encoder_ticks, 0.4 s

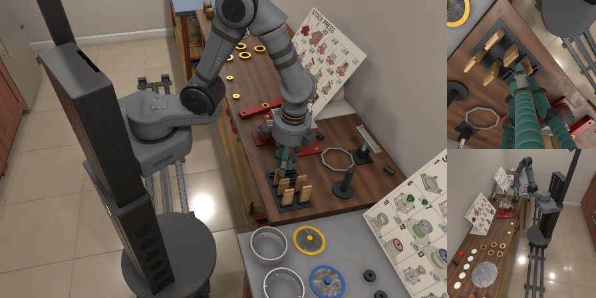R joints 32 28 14 134 -9 37 47, 322 -308 894, 0 0 -100, -90 44 0, 26. Torso joints 722. Base. Camera -219 -708 1648, 42 55 -72, 79 -62 -1
2417,2362,2210,3572,1942,2465,2578,26,722,0,0,2048

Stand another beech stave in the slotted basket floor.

2411,2371,2254,3586,1960,2398,2594,26,722,0,0,2048
